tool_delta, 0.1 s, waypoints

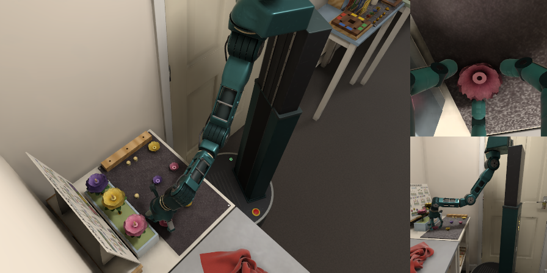R -101 1225 470, -1 100 0, 100 1 1, 58, tips 0 -37 152, 32 19 152, -33 19 152. Base. Camera 1249, 4 81 58, 100 -5 0

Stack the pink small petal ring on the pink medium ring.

R500500500499501501489t500504500i496498500m506497500
